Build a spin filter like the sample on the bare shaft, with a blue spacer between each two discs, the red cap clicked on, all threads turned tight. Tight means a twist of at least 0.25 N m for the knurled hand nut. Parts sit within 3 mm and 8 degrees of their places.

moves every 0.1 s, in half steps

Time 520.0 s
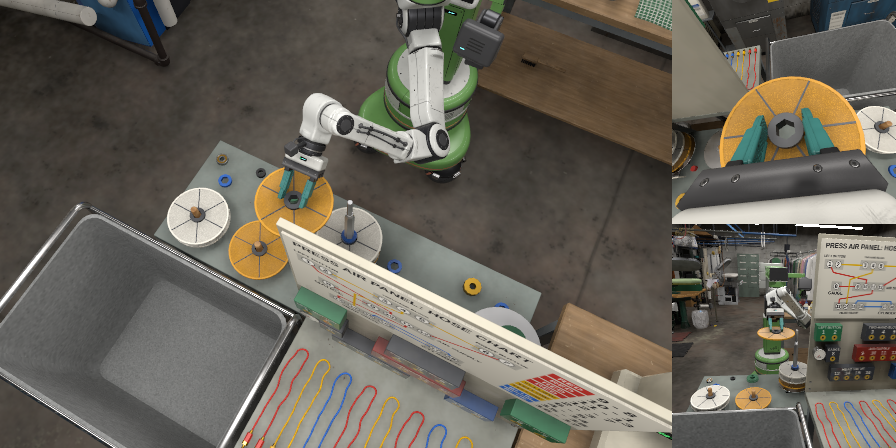C568 R473787378466561429410500544049e562799425

R598456500
R607478502e588492512
R608498500e599504521
R600510501
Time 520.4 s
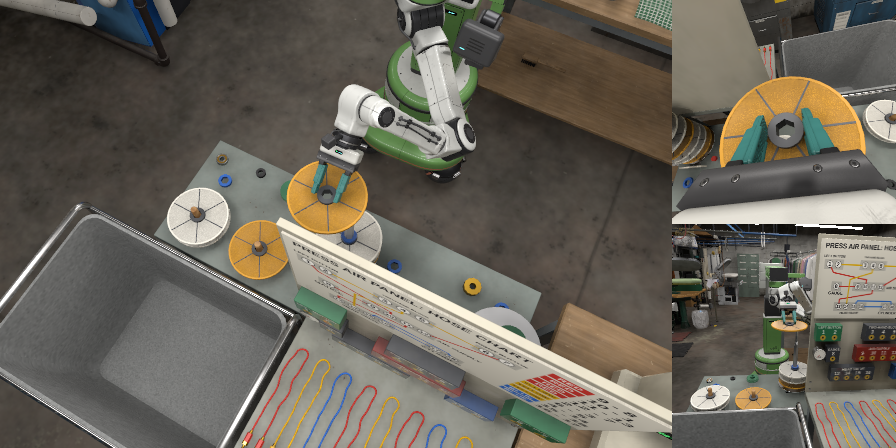C568 R495782378466561429410500544049e580797428

R574514501
R548512501
R523506500
hold
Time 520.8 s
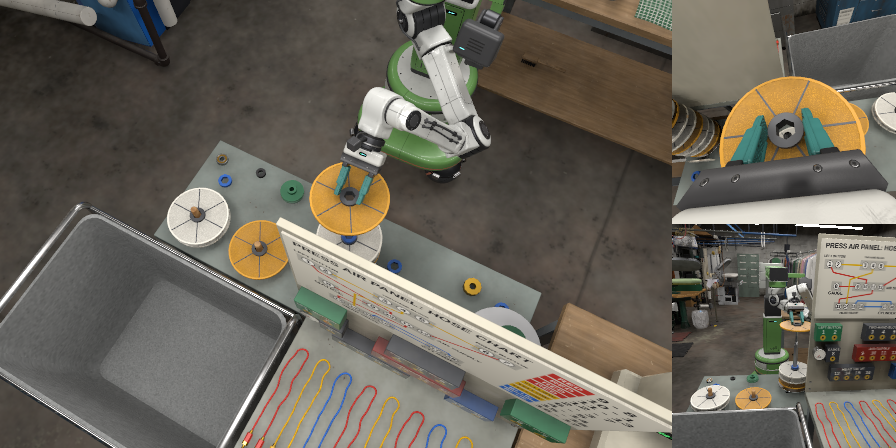C568 R506784378466561429410500544049e589802432

R502498501
hold
hold
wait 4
R500508500
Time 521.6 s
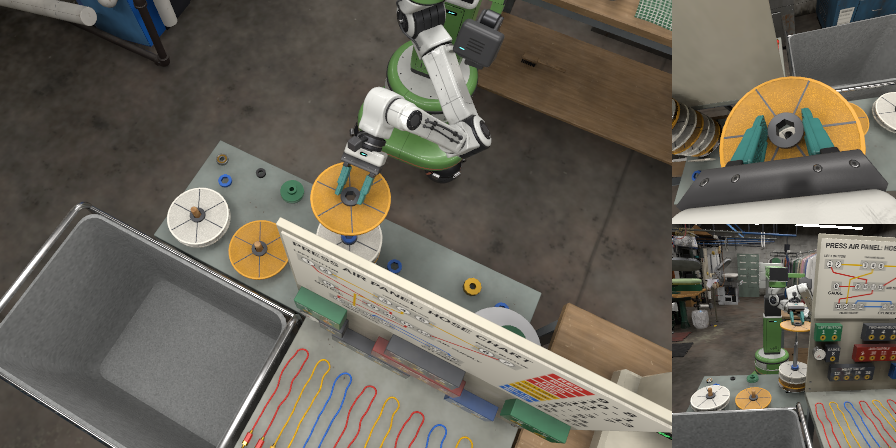C568 R507784378466561429410500544049e589802432

R500520500
R498542499
R498562499
R500582500
